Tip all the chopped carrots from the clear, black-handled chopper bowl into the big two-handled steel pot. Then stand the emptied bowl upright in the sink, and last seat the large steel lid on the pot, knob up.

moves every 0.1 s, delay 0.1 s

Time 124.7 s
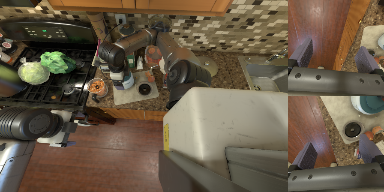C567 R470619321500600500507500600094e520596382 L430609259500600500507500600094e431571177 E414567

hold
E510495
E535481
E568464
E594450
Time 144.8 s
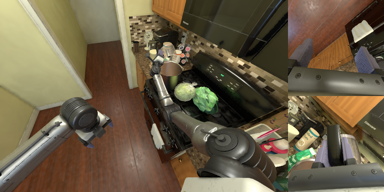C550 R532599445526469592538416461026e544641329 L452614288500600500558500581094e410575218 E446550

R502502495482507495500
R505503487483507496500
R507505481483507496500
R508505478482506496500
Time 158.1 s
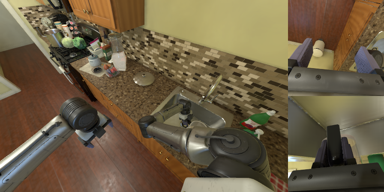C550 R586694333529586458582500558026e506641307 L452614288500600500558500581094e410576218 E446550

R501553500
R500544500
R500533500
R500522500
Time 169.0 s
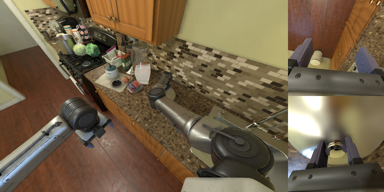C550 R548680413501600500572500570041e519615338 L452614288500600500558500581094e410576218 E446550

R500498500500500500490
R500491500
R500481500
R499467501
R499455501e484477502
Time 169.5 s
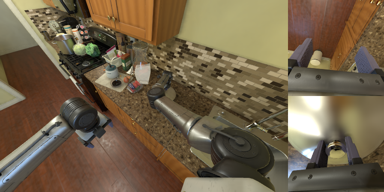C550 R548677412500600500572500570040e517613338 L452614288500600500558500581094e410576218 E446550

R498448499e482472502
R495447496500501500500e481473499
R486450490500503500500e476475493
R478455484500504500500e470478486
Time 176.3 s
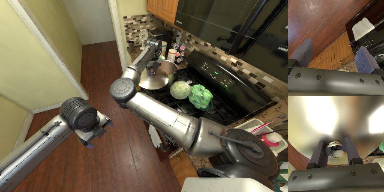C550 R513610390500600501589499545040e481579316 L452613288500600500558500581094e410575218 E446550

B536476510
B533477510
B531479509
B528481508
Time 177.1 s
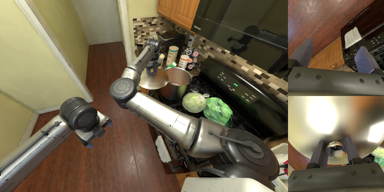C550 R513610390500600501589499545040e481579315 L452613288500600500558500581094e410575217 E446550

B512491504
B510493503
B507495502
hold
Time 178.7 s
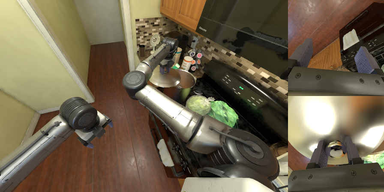C550 R539611396500600501589500545040e491579328 L452613288500600500558500581094e410575218 E446550

R550501511
R549502511e531497524
R546505511
R541508510500500499500
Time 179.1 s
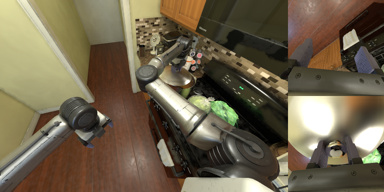C550 R560612400500600500589500545040e504579339 L452613288500600500558500581094e410575218 E446550

R531509507
R520508504
R510504502
hold
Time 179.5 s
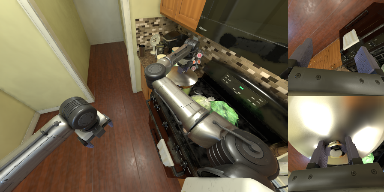C550 R572616403501600500589499545040e514580345 L452613288500600500558500581094e410575218 E446550

hold
hold
R500504502
R499509504
R499511503
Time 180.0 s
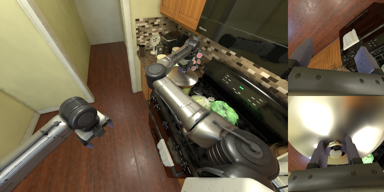C550 R572617403501600500589499545040e514581345 L452613288500600500558500581094e410575218 E446550

R500510502
R500508501
R500506500
R500503500
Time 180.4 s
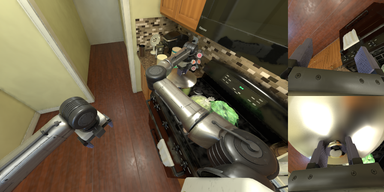C550 R572621404501600500589499545040e515584345 L452613288500600500558500581094e410575218 E446550

hold
hold
hold
R500500500500500500518
hold
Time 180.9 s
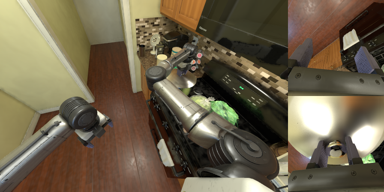C550 R572622404501600500589499545040e515584345 L452613288500600500558500581094e410575218 E446550

hold
hold
hold
hold
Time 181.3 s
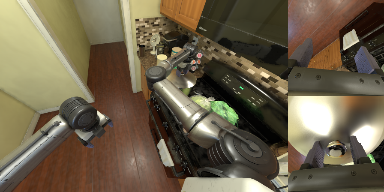C550 R572622404501600500589499545058e515584345 L452613288500600500558500581094e410575218 E446550

R500498500
R499490500
R498481499
R491475493
R481474486
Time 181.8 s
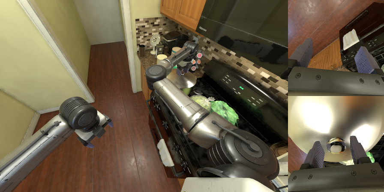C550 R571617403501600500589499545058e513581345 L452613288500600500558500581094e410575218 E446550

R470480478e468488481
R463487473500500500500e460483474
R460490470e460483470
R460491470e462486468
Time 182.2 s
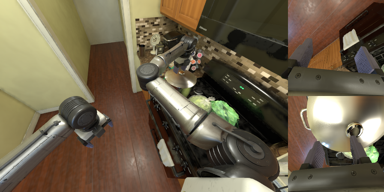C550 R560609395501600501589499545058e502576338 L452613288500600500558500581094e410575218 E446550

R463493471e466494468
R467492474e472497471
R474495480
R482496486
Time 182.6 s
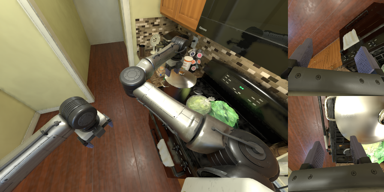C550 R545606383501600501589499545058e488573325 L452613288500600500558500581094e410575218 E446550

R491498493
R497499498
hold
hold
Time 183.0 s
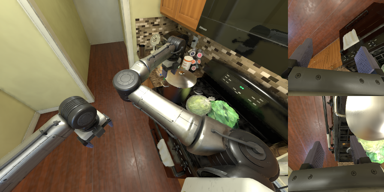C550 R540604380501600501589499545058e484572321 L452612288500600500558500581094e410575218 E446550

hold
hold
hold
hold
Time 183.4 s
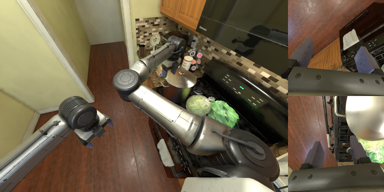C550 R540604380501600501589499545058e484572321 L452612288500600500558500581094e410575218 E446550

hold
hold
hold
hold
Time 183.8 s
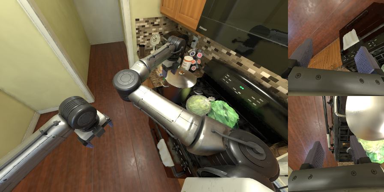C550 R540604380501600501589499545058e484572321 L452612288500600500558500581094e410575218 E446550

done
